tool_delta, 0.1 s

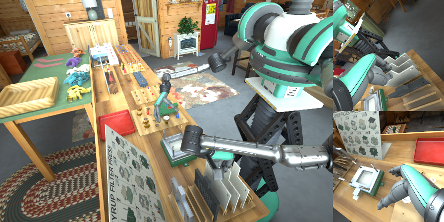R -25 605 805, 47 68 -57, -87 25 -42, 96, tips 15 -12 123, 21 106 124, 4 106 125, -13 107 122, -28 104 102. L 153 531 380, 1 100 9, -93 4 -36, 0, tips 15 -41 124, 24 -53 126, 6 -53 125, -10 -40 61, -21 -40 55. Base. Camera 719, -3 58 81, 100 5 0

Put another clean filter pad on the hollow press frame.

R500500500t500500500i500500500 L485499469499500500500t508453466i492527485m499523485r500500499l500500499 B500500500
